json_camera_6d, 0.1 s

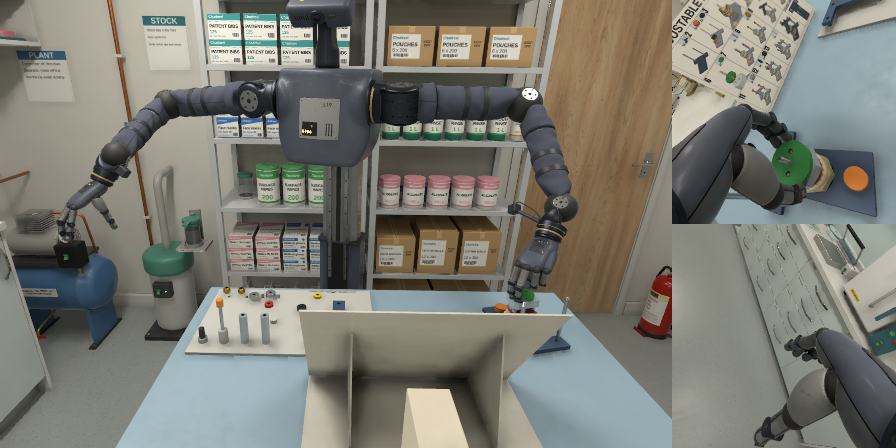R -680 19 1108, -1 93 36, -70 25 -67, 96, tips 15 -12 123, 21 106 124, 4 106 125, -13 107 122, -28 104 102. L 452 163 973, -3 93 36, 71 -24 67, 53, tips 15 -9 124, 24 -77 126, 6 -77 125, -10 -42 58, -22 -41 52. Base. Camera 615, 1 -93 -37
{"right": {"position": [-0.680, 0.019, 1.108], "rotation": [0.714, 0.263, -0.648, -0.700, 0.253, -0.668], "gripper": 0.096, "thumb": [0.015, -0.012, 0.123], "index": [0.021, 0.106, 0.124], "middle": [0.004, 0.106, 0.125], "ring": [-0.013, 0.107, 0.122], "little": [-0.028, 0.104, 0.102]}, "left": {"position": [0.452, 0.163, 0.973], "rotation": [-0.707, -0.276, 0.651, 0.707, -0.239, 0.666], "gripper": 0.053, "thumb": [0.015, -0.009, 0.124], "index": [0.024, -0.077, 0.126], "middle": [0.006, -0.077, 0.125], "ring": [-0.010, -0.042, 0.058], "little": [-0.022, -0.041, 0.052]}, "base": [0.000, 0.000, 0.000]}

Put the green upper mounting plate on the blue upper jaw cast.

{"right": {"position": [-0.680, 0.019, 1.108], "rotation": [0.714, 0.263, -0.648, -0.700, 0.253, -0.668], "gripper": 0.096, "thumb": [0.015, -0.012, 0.123], "index": [0.021, 0.106, 0.124], "middle": [0.004, 0.106, 0.125], "ring": [-0.013, 0.107, 0.122], "little": [-0.028, 0.104, 0.102]}, "left": {"position": [0.452, 0.163, 0.973], "rotation": [-0.707, -0.276, 0.652, 0.707, -0.239, 0.666], "gripper": 0.038, "thumb": [0.015, -0.011, 0.124], "index": [0.024, -0.075, 0.126], "middle": [0.006, -0.076, 0.125], "ring": [-0.010, -0.041, 0.058], "little": [-0.021, -0.040, 0.053]}, "base": [0.000, 0.000, 0.000]}
